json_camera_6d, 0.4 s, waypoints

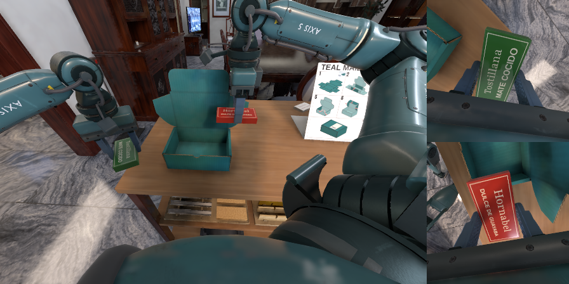R 67 -84 399, 1 74 67, 6 -67 74, 55. L -249 25 403, 0 74 67, -90 30 -33, 55. Base. Head -32 42. Camera 1225, 0 -74 -67
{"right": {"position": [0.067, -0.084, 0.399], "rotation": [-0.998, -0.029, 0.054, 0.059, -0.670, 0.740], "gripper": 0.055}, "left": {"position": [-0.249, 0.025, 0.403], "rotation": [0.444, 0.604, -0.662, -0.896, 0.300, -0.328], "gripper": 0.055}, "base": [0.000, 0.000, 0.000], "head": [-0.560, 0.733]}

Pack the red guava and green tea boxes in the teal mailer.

{"right": {"position": [-0.046, -0.015, 0.477], "rotation": [-0.998, -0.033, 0.050, 0.060, -0.667, 0.743], "gripper": 0.046}, "left": {"position": [-0.249, 0.025, 0.402], "rotation": [0.444, 0.604, -0.661, -0.896, 0.301, -0.327], "gripper": 0.046}, "base": [0.000, 0.000, 0.000], "head": [-0.558, 0.733]}
